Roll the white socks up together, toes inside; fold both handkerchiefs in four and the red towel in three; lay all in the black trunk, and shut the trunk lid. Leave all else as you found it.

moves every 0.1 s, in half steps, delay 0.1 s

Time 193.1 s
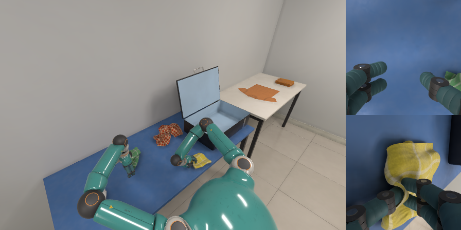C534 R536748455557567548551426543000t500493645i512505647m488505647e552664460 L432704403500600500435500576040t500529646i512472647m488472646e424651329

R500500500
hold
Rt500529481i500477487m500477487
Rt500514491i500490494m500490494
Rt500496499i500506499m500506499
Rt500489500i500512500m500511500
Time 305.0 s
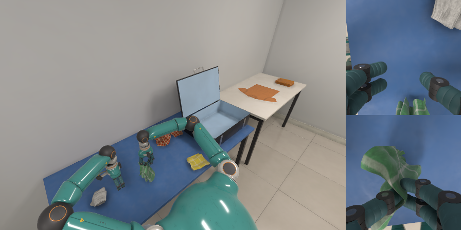C534 R457714425500600500582500557000t500493645i512504646m488504646e527652448 L422704384500600500435500576039t500529646i512472646m488472646e407639311

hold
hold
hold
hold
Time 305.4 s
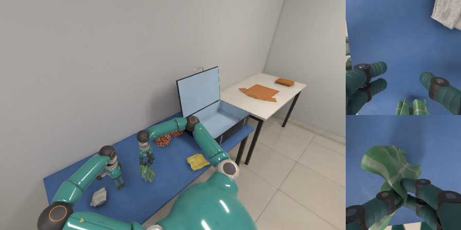C534 R457714425500600500582500557000t500493645i512504646m488504646e527652448 L422704384500600500435500576039t500529646i512472646m488472646e407639311

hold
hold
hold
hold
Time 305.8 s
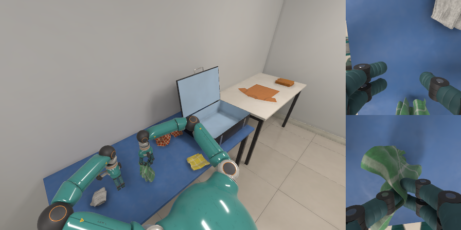C534 R457714425500600500582500557000t500493645i512504646m488504646e527652448 L422704384500600500435500576039t500529646i512472646m488472646e407639311

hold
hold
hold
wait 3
R533502533504500493500
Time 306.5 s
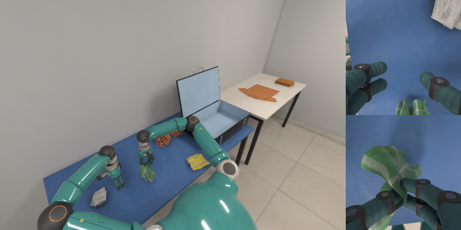C534 R457714425500600500582500557000t500493645i512504646m488504646e527652448 L422704384500600500435500576039t500529646i512472646m488472646e407639311

R564504567509498487500e550490521
R578506584512498486500
R577506581512498486500
R578506579510498485500
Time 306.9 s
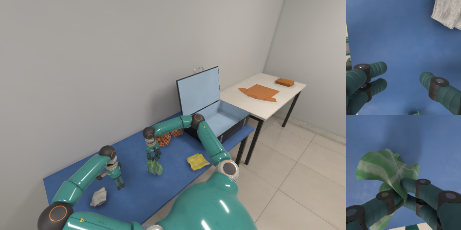C534 R470715438508599507581490557000t500493645i512504646m488504646e536650452 L422704384500600500435500576039t500529646i512472646m488472646e407639311

R578506579510496485500
R577506581510496485500e553498514
R577506581511498483500e551496511
R576504580513498484500
